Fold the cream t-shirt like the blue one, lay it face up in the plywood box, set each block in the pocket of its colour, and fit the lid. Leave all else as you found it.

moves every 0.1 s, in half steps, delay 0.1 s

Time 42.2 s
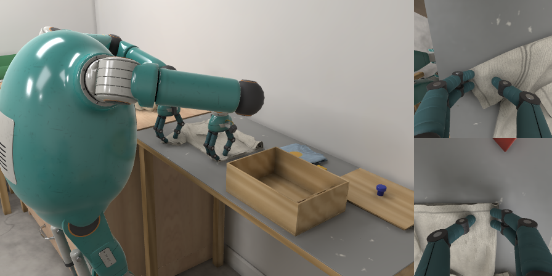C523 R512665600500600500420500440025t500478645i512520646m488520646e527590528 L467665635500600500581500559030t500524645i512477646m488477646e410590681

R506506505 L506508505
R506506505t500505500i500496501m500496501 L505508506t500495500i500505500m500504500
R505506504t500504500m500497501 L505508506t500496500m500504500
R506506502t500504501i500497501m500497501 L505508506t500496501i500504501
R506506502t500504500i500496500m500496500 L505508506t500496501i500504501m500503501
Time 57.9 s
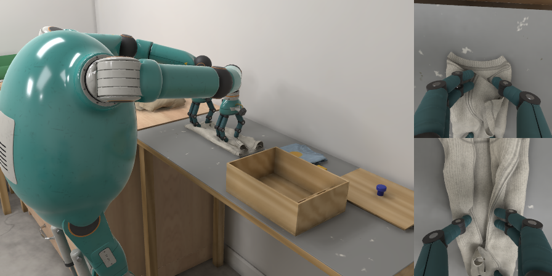C523 R523664637500600500420500440040t500471645i512528646m488528646e508591565 L497664671500600500581500559032t500525646i512476647m488476646e424589674

Lm500499500
Rt500500499
hold
R502504501i500500501 L502504501
Rm500500501 L502506501
R500504500t500501500m500499500
Rt500505499i500496499m500496499
Rt500509498i500493498m500493498
Rt500508499m500494499 L500502500
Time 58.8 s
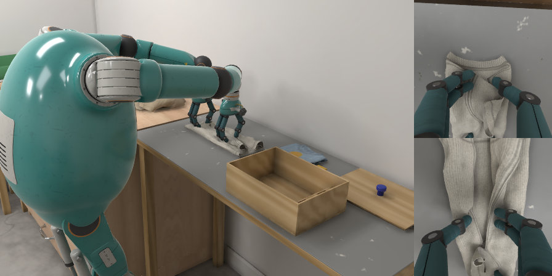C523 R523665637500600500420500440036t500473644i512527646m488527646e508591565 L497665671500600500581500559032t500525646i512476647m488476646e424589674

Rt500503500i500497500m500497500 Lt500501500m500500501
Rt500499501i500501501m500500501 Lt500510500i500492500m500491501
Rt500492501i500506501m500506501 L500502500t500521499i500483500m500480500
Rt500487501i500512501m500511501 Lt500530498i500477500m500469499
Rt500486501i500513501m500513501 Lt500528497m500469498
